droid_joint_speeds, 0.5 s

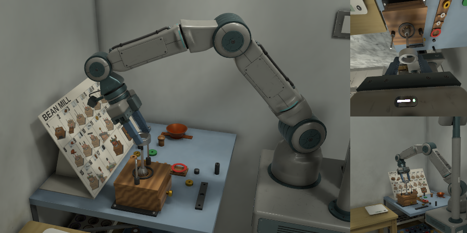R joints -22 34 -5 76 11 99 16, 502 189 219, -50 -1 -87, 1 -100 1, 51. Torso joints 431. Camera 169 1090 767, 23 -86 -46, -97 -26 1

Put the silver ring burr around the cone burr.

[0.00, 0.18, 0.01, 0.21, 0.01, -0.39, -0.06, 0.63, -0.001]
